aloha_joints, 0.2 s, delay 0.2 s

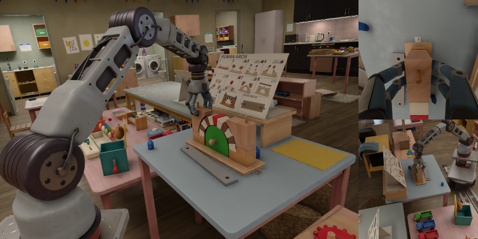R joints 32 46 66 1 68 25, 902 -363 165, 1 1 -100, 55 -83 0, 41, tips 18 -28 146, 18 29 146, -18 29 146, -18 -28 146. Torso joints 332. Base. Camera -126 -319 472, 95 5 -31, 2 -100 -9
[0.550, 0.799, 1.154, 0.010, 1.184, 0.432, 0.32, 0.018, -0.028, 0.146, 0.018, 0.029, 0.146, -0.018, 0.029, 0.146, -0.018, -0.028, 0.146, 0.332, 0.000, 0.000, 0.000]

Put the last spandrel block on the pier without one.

[0.550, 0.799, 1.154, 0.010, 1.184, 0.432, 0.23, 0.018, -0.029, 0.146, 0.018, 0.029, 0.147, -0.018, 0.029, 0.147, -0.018, -0.028, 0.147, 0.332, 0.000, 0.000, 0.000]
